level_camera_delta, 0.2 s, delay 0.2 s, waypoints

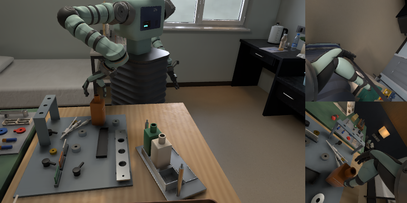R -227 433 847, 0 100 0, -100 0 8, 64, tips 12 1 104, 18 77 105, 3 78 105. L 214 658 1536, 25 10 -96, -23 -96 -16, 81, tips 13 10 103, 18 -89 104, 3 -90 105. Base. Camera 1469, 2 47 88, 100 -4 0

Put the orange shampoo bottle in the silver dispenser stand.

R500504500500500500501t500500500i500500500m500500500 L500499500500501500500 B500500500
